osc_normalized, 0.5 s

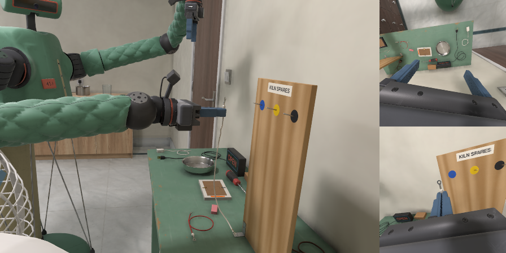R 894 -393 361, 89 45 -2, 45 -89 2, 1. L 737 63 582, 0 0 -100, 0 100 0, 110. Camera 919 -1061 477, -15 96 -23, 99 16 5

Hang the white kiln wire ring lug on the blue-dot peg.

[0.010, -0.043, 0.008, 0.032, -0.014, -0.002, 1.00, 0.000, -0.001, 0.000, 0.000, 0.000, 0.000, -1.00]
